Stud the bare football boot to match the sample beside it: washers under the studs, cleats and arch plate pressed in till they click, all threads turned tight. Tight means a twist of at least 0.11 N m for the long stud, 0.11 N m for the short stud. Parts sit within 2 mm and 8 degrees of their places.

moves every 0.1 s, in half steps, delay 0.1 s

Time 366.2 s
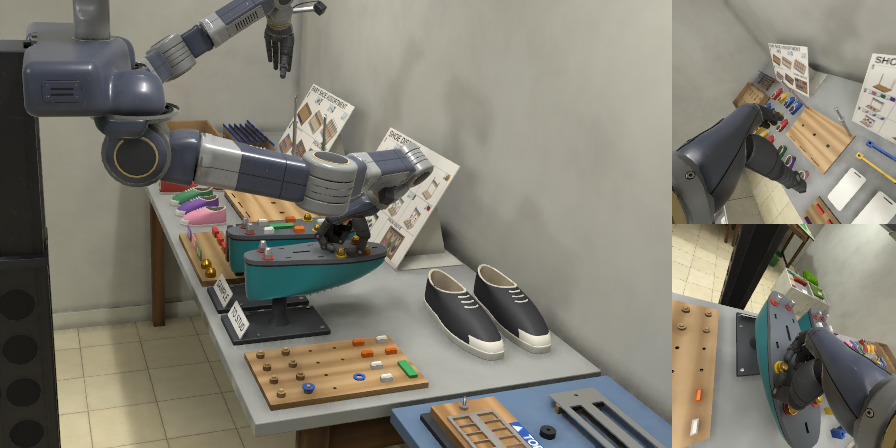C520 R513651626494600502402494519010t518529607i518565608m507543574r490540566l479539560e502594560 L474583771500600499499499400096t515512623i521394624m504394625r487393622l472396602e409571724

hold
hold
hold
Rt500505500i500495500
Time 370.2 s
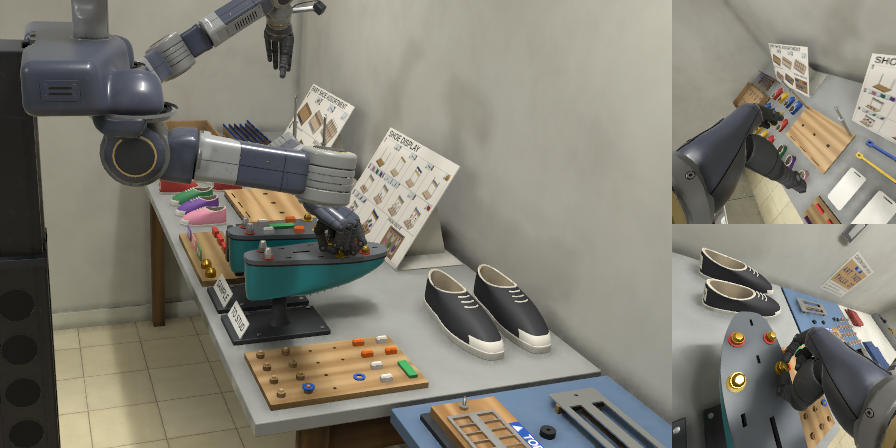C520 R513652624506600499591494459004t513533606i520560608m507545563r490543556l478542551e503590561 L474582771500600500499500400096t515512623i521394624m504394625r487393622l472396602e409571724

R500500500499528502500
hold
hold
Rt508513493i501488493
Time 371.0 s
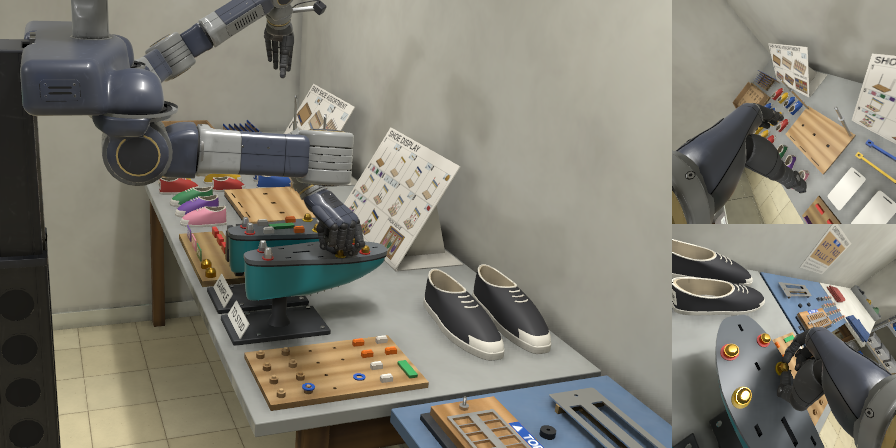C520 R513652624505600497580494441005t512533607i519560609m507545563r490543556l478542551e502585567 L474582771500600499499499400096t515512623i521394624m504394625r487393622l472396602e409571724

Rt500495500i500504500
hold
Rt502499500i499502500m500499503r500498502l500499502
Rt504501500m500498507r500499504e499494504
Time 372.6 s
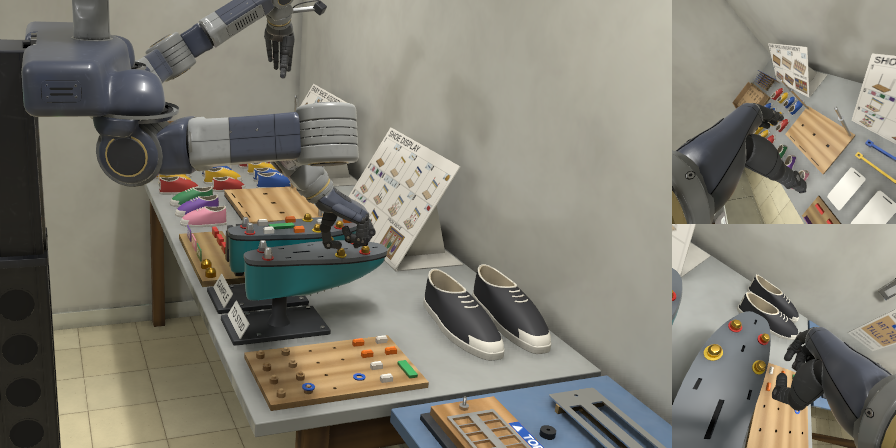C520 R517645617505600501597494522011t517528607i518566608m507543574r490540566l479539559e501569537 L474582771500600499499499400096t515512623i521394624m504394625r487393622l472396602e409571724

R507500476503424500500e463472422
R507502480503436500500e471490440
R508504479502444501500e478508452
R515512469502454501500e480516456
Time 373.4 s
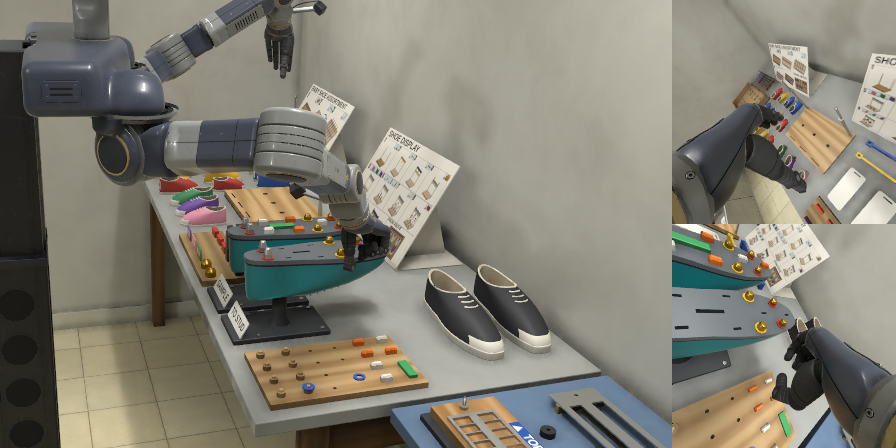C520 R522650604503600505544494589011t517528607i518566608m507543574r490540566l479539559e489568509 L474583771500600499499499400096t515512623i521394624m504394625r487393622l472396602e409571724

R523546440500460500500e463640459
R527554431501456498500e466628483
R530562423500450497500e476602503
R533564420498448499500e493568517
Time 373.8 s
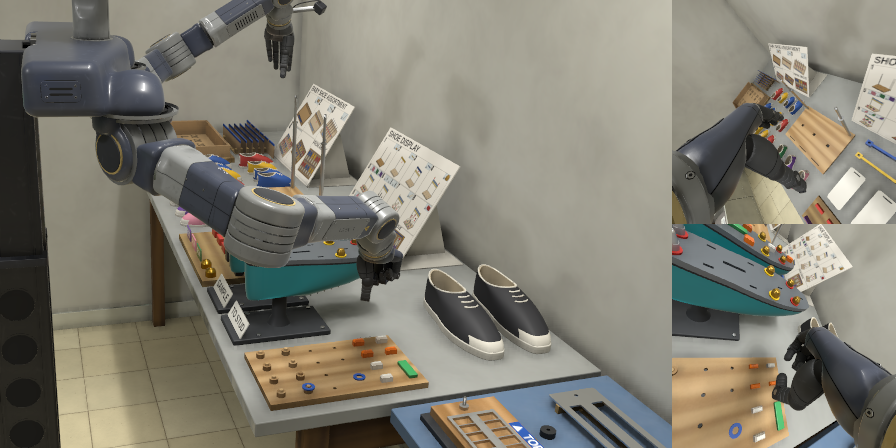C520 R528660592501600506517494598011t517528607i518566608m507543574r490540566l479539559e482596500 L474582771500600499499499400096t515512623i521394624m504394625r487393622l472396602e409571724

R533564420500448500500e512542531
R531566426500450500500
R527568435500456497500
R517560458498472499500
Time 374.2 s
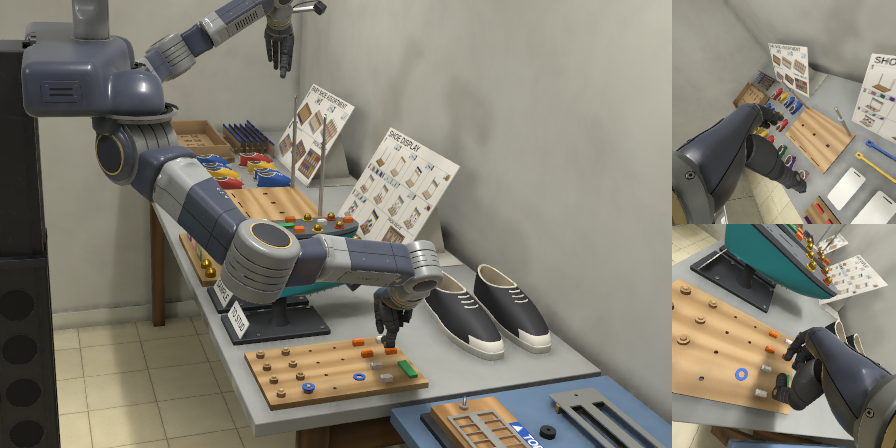C520 R535674575498600507480493598011t517528607i518566608m507543574r490540566l479539559e482607505 L474582771500600499499499400096t515512623i521394624m504394625r487393622l472396602e409571724

R506544482498488499500
R499524494
hold
hold
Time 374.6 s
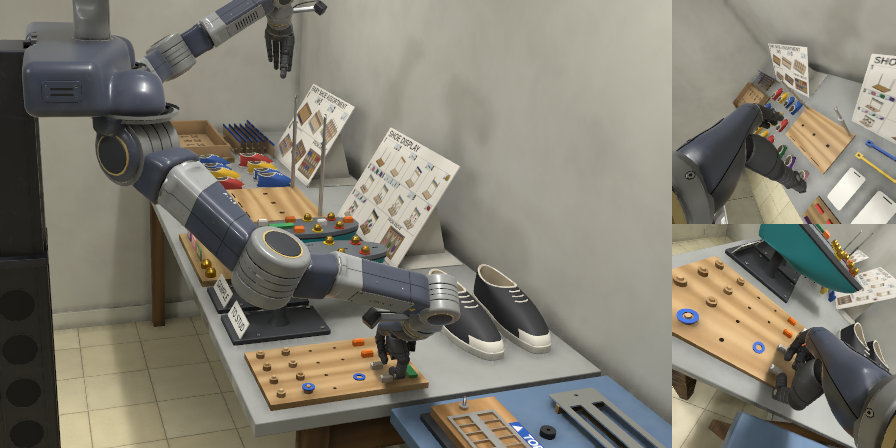C520 R537684569498600507467493594011t517528607i518566608m507543574r490540566l479539559e484612511 L474582771500600499499499400096t515512623i521394624m504394625r487393622l472396602e409571724

hold
hold
hold
R498500499
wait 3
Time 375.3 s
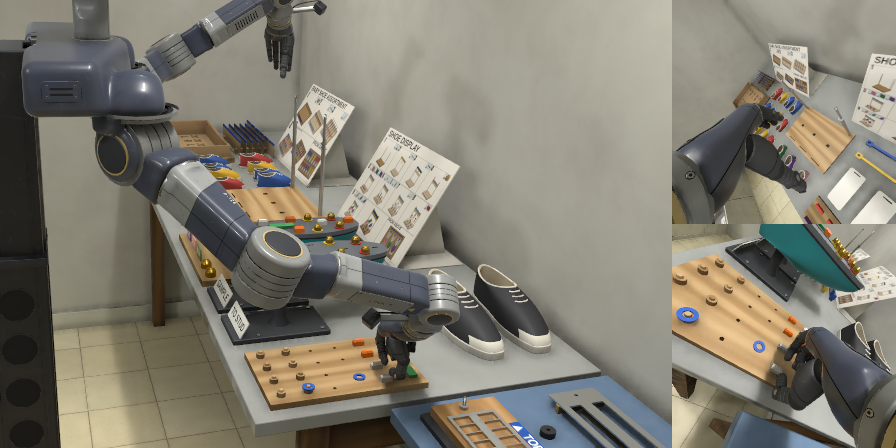C520 R537685569498600506467494594011t517528607i518566608m507543574r490540566l479539559e485612511 L474582771500600499499499400096t515512623i521394624m504394625r487393622l472396602e409571724

hold
R496508502
R497516505500498500500
R497518505
R496516502
R498514499
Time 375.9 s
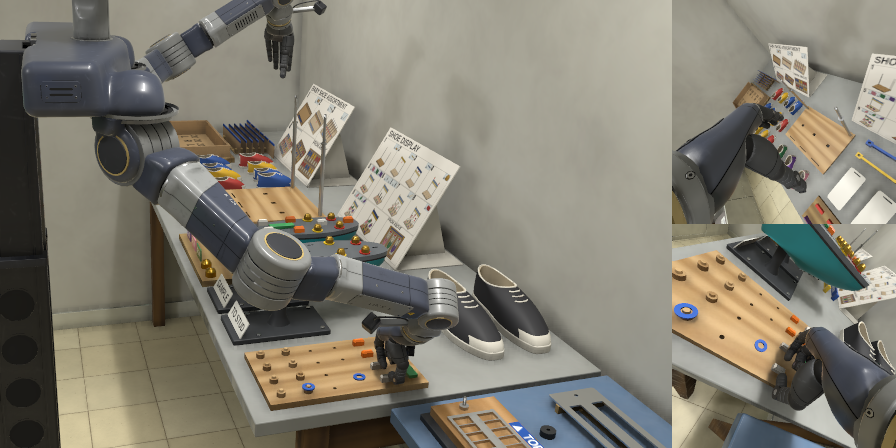C520 R537687570498600506466494594011t517528607i518566608m507543574r490540566l479539559e485613513 L474582771500600499499499400096t515512623i521394624m504394625r487393622l472396602e409571724

R498512499e506500509
R498506499
hold
hold
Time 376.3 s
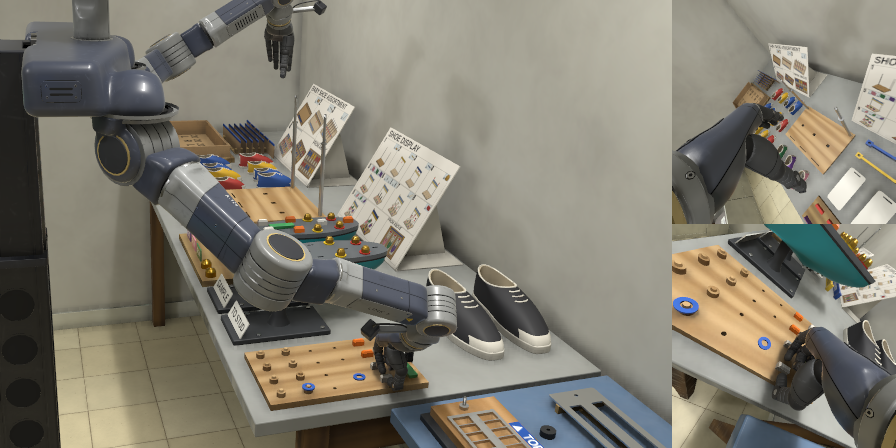C520 R537690570498600506466494594011t517528607i518566608m507543574r490540566l479539559e485614514 L474582771500600499499499400096t515512623i521394624m504394625r487393622l472396602e409571724

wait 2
Rt501505500i501495500
hold
Ri500495500
Rt500502500i500495500
hold
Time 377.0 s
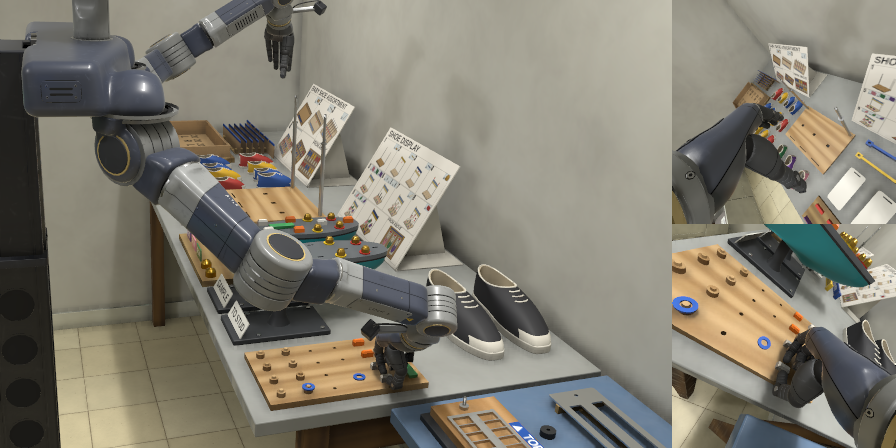C520 R537690570498600506466494594004t518533607i518561608m507543574r490540566l479539559e485614514 L474582771500600499499499400096t515512623i521394624m504394625r487393622l472396602e409571724

Rt500501500
Rt500502500
Rt500499500
Rt500505496i501493496m500500498r500500499l500501499
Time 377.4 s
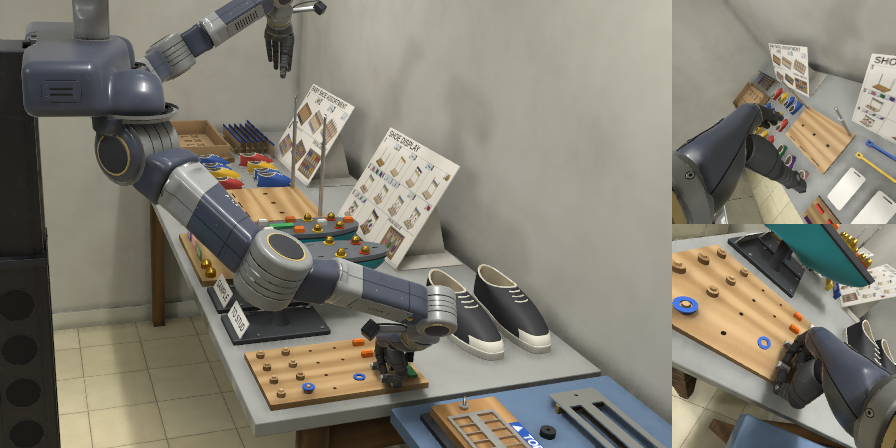C520 R537690570498600506466494594001t518534607i518558608m507543574r490540566l479539559e485614514 L474582771500600499499499400096t515512623i521394624m504394625r487393622l472396602e409571724

Rt501511493i502488493m500500497r500500497l500500498
Rt502513492i503488492m500500497l501500497
Rt501512494i502488494m500500497r500500497l501501497
Rt501510495i502489495m500500497r500500497l501501497
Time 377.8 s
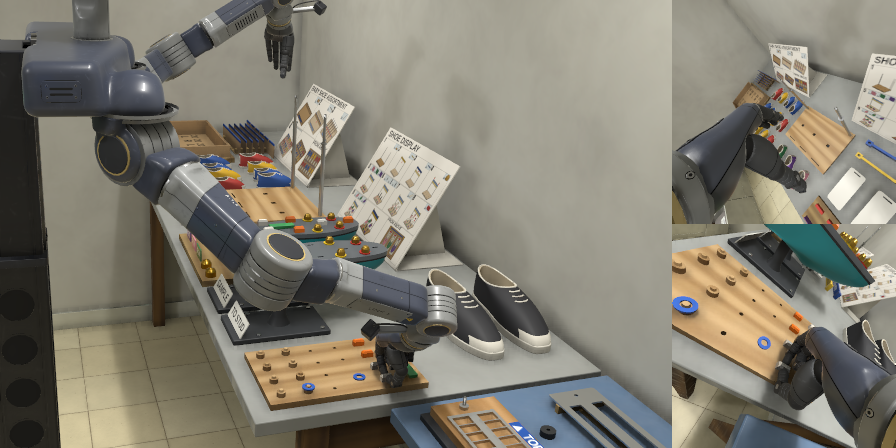C520 R537690570498600506466494594000t518535606i519556607m507543572r490540564l479539557e485614514 L474582771500600499499499400096t515512623i521394624m504394625r487393622l472396602e409571724

Ri502490495m500500497r500500497
Rt501507497i499493496m500500497r500500497l500500498
R498494499t501504498i500495497m500500497r500500497l500500498
R497482498t501503499i499496498m500500497l500500498
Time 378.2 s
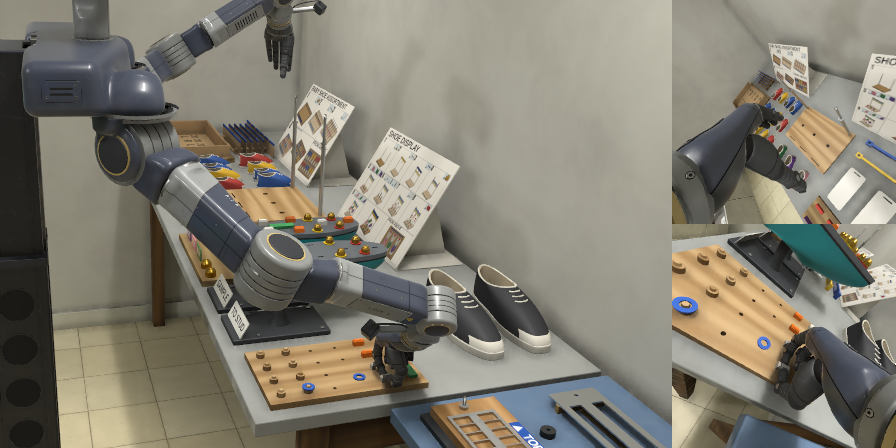C520 R537690570498600506466494594000t518535606i521556608m507543568r490540560l479540554e485614514 L474582771500600499499499400096t515512623i521394624m504394625r487393622l472396602e409571724

R493472503t501502499i500498499r500501498l500501498
R486468512t501501499m500501499r499502500l500501500
R477460525t500501499i500499499m500501501l500500501
R464446540m500500503r500501502l500499503e495478479
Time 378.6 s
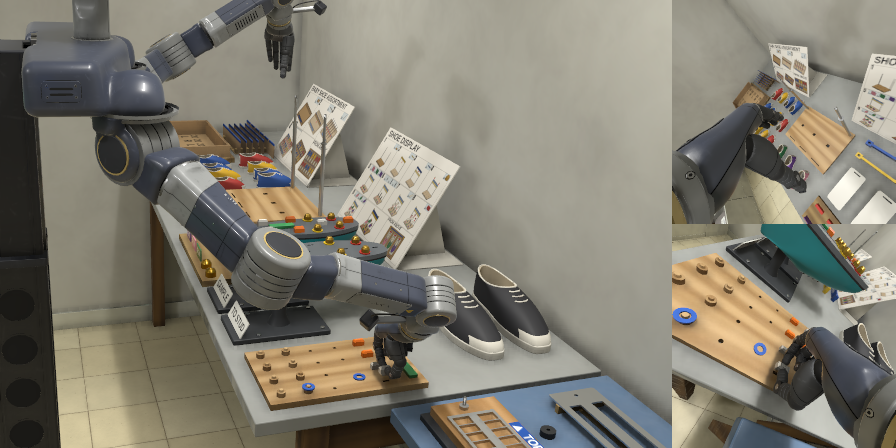C520 R536685571498600506466494594000t518534606i519556608m507543565r490541558l479541552e484612511 L474582771500600499499499400096t515512623i521394624m504394625r487393622l472396602e409571724

R452436550m500500504r500500503e496474478
R449432554e498472482
R448432556t500502499i500497499m500500501r500500501e502472487
R448430556t500503499i500497498m500500499r500500499l501501499e507470493
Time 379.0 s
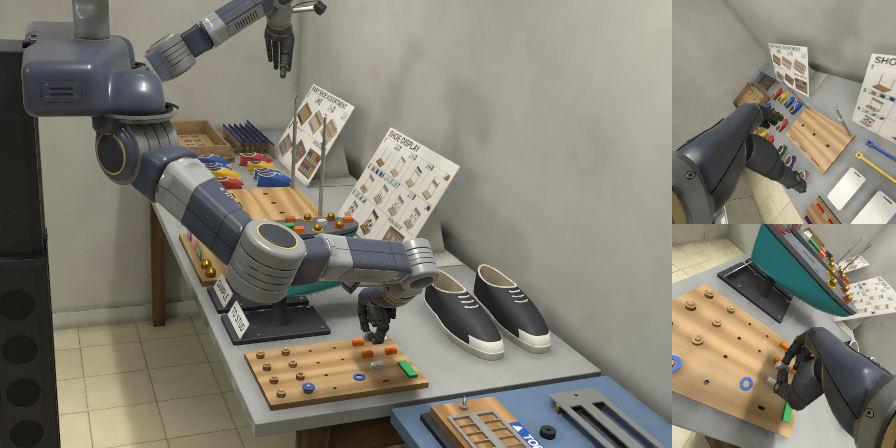C520 R527672582498600506466494594001t518534606i519556608m507544569r490541561l478540555e483607506 L474582771500600499499499400096t515512623i521394624m504394625r487393622l472396602e409571724

R448430556i501496498m500500497r500501498e510470497
R448430556l500501498e513468502
R445434559e517466507
R444436561e521466515
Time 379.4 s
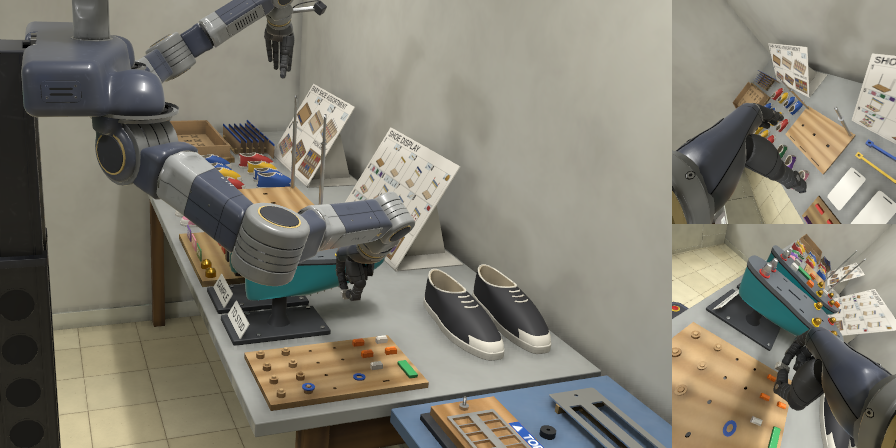C520 R516657594499600506466494594000t518534606i519556607m507544566r490542559l479541554e485600505 L474582771500600499499499400096t515512623i521394624m504394625r487393622l472396602e409571724

R441446566e525468523
R436462570e528476533
R433478573i500497499e531480542
R432490574503500500500e531488549
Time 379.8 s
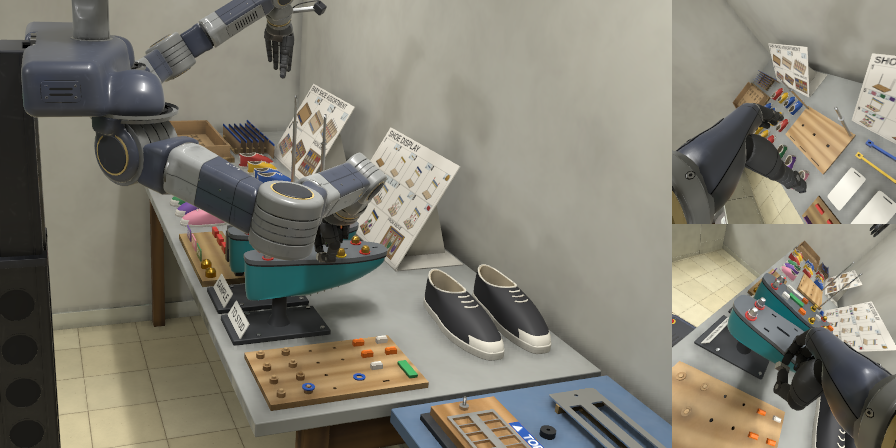C520 R503646609498600505466494594000t518534606i519556607m507544566r490542559l478541553e490592510 L474583771500600499499499400096t515512623i521394624m504394625r487393622l472396602e409571724

R433500573e530492554
R436502570m500500501l501500501e530490561
R448502556t500502500i500498499r500499501e525490555
R462500539m500500502l501499502e517492542
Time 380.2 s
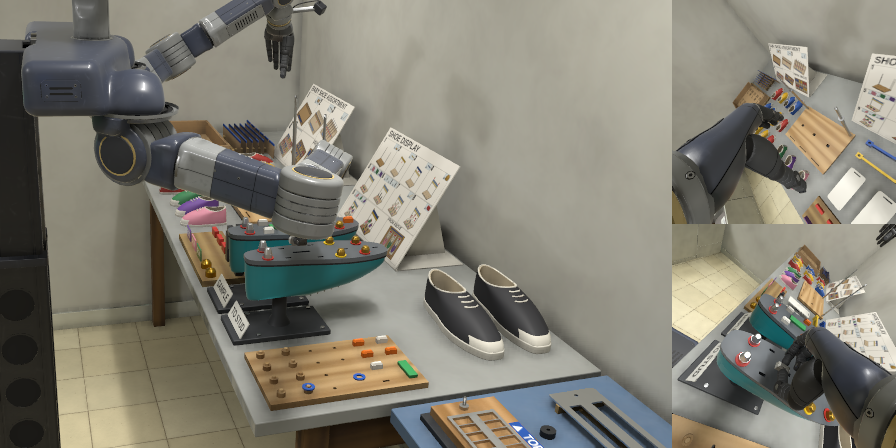C520 R489645625498600506466494594000t518534606i519556608m507544566r490542559l478541553e497589522 L474582771500600499499499400096t515512623i521394624m504394625r487393622l472396602e409571724

R478500521t500501500r500499502
Rm499500502l500499502
R497500498m499500502r500500502
Ri500499499m500500502
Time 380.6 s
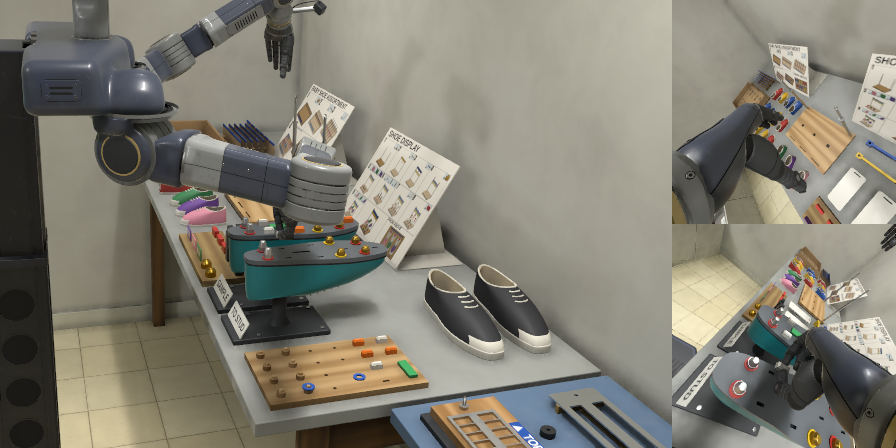C520 R484646632498600506466494594001t518534607i519556608m507544568r490541561l479540555e500588527 L474583771500600499499499400096t515512623i521394624m504394625r487393622l472396602e409571724

Rm500500502l500500501
hold
Rt500503499i500497499
Rt501504498m500500499r500500499l500500499
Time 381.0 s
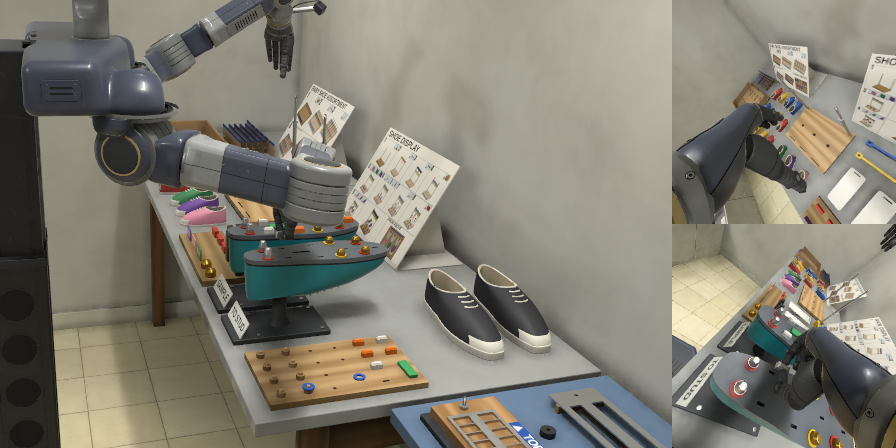C520 R484646631498600507466493594001t518534607i519556608m506543570r490541562l478540556e500588527 L474583771500600499499499400096t515512623i521394624m504394625r487393622l472396602e409571724

Rm500500498r500500498
Rl500501498
R498502496497500500500t500502499m500501498
R498510496494502501500
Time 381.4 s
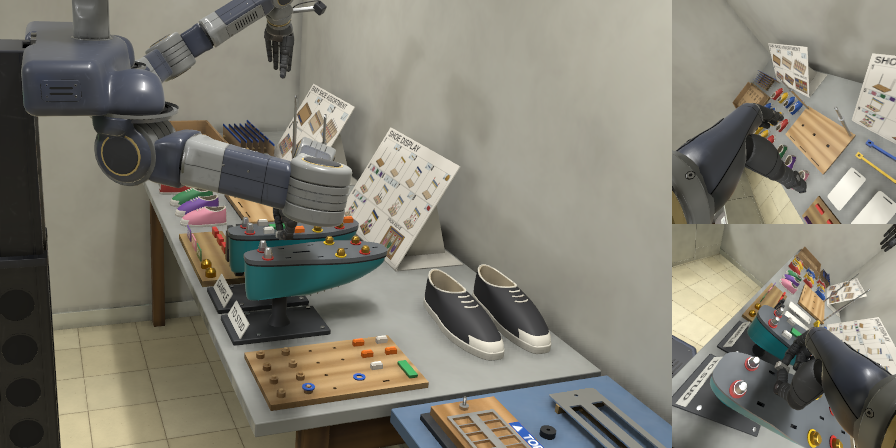C520 R484646631498600507466493594000t518535606i519556608m506543569r490541561l478540555e500588527 L474583771500600499499499400096t515512623i521394624m504394625r487393622l472396602e409571724

R500516497493504500500l501500500
R500516497494504498500t500502499m500500501
R498514496i500498499r500500501l501499501
R498514496t500501499m500499502
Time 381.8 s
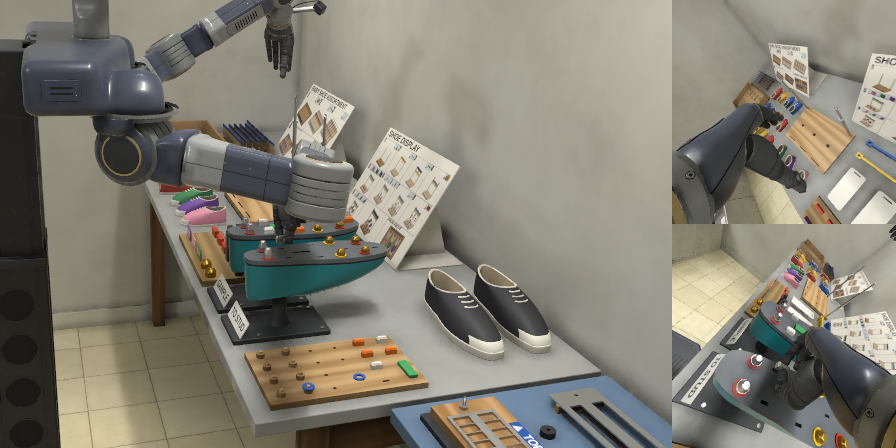C520 R484649631499600502468498595001t518534606i519556608m506544568r490541560l479540555e500587529 L474583771500600499499499400096t515512623i521394624m504394625r487393622l472396602e409571724

R498512496l500500501
Rt500501500m500500502r500500501l500500501
Rl500500501
Rt500502500
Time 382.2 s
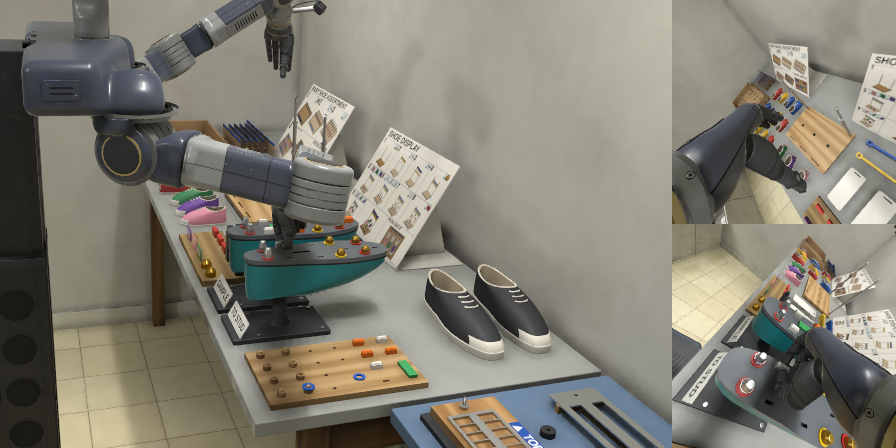C520 R483651631499600502468498595001t518534606i519556608m506543569r490541562l479540556e500588529 L474582771500600499499499400096t515512623i521394624m504394625r487393622l472396602e409571724

Rt500502499
R498500499t500506497i501495497
R498502499t501511494i502490494m500500499r500500499l500500499
R500504497t502517491i503485490m500500497r500500497l500501498
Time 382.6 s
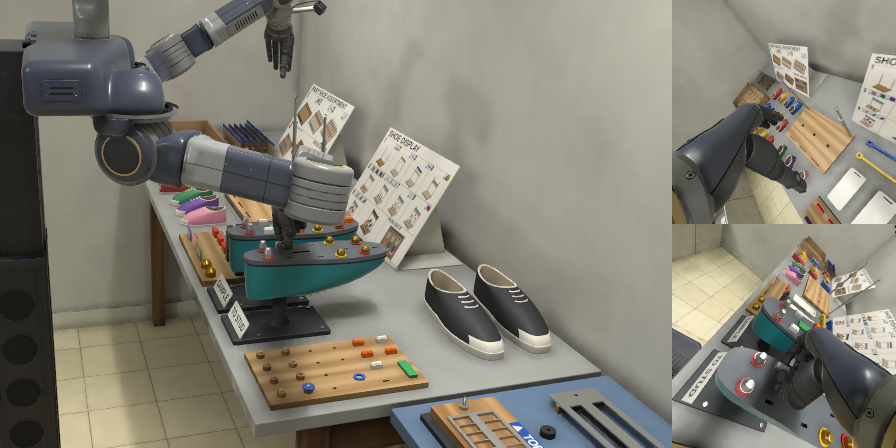C520 R483651631499600502468498595001t518534607i519556608m506544570r490541562l479540556e500588530 L474583771500600499499499400096t515512623i521394624m504394625r487393622l472396602e409571724

R500504497t502517490i503484489
R500506497m500500497r500500497l501501498
R498510496i503484489m500500497r500501497l500501498
R498512496m500500497l500501498e501502506
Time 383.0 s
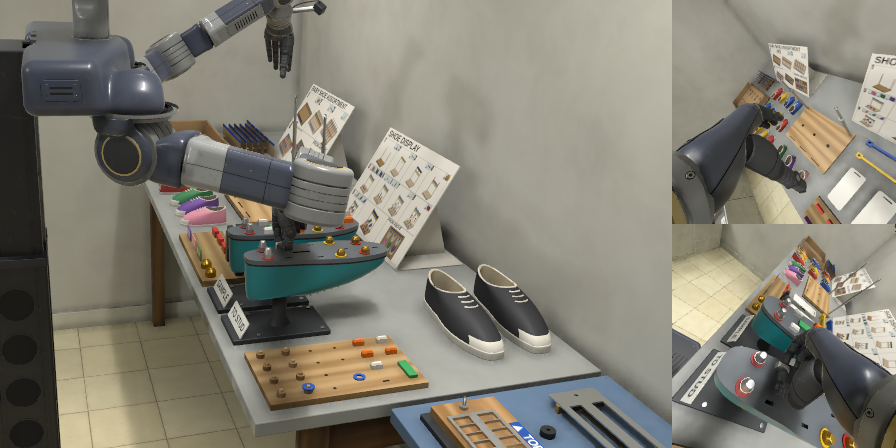C520 R484652631499600502468498595000t518535606i520556608m506544567r490541559l479541554e500589530 L474582771500600499499499400096t515512623i521394624m504394625r487393622l472396602e409571724

R498516496t502517491m500500497l500501498e501500508
R498516496i503484490m500501498r499501498e501504506
hold
hold
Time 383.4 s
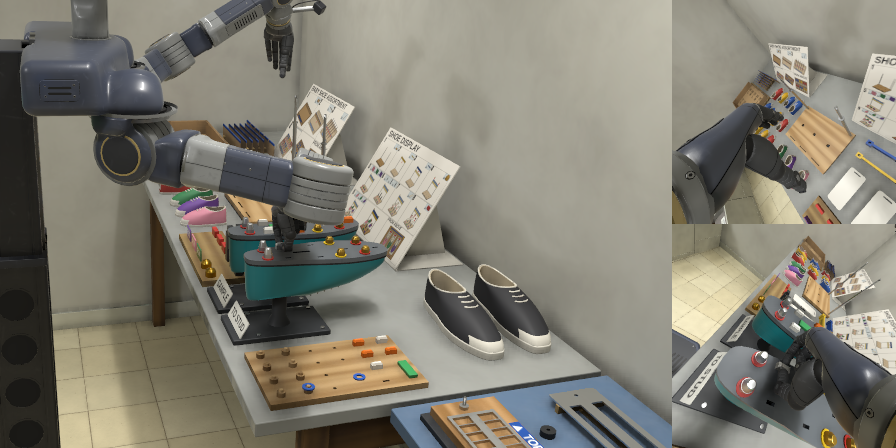C520 R483652631499600502468497595000t518535606i519556607m506544564r490542557l478542552e500588530 L474582771500600499499499400096t515512623i521394624m504394625r487393622l472396602e409571724

R498508496497500500500
R498502496
R498498496
R498494496
